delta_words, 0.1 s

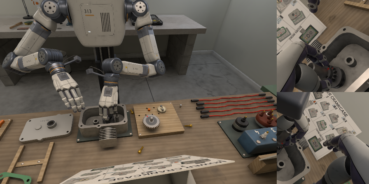R -250 435 443, 14 94 -32, 67 -33 -66, 96, tips 15 -12 123, 21 106 124, 4 106 125, -13 107 122, -28 104 102. L -132 516 465, -1 100 -1, 10 1 99, 27, tips 14 -24 124, 24 -65 125, 6 -66 125, -10 -43 56, -22 -42 51. Base. Camera 604, 2 63 77, 100 -3 0

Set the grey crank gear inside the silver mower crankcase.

R right 0t500500500i500500500r500500500 L right 0 open 4t500503500i500497500m500497500r500500500l501501501 B500500500
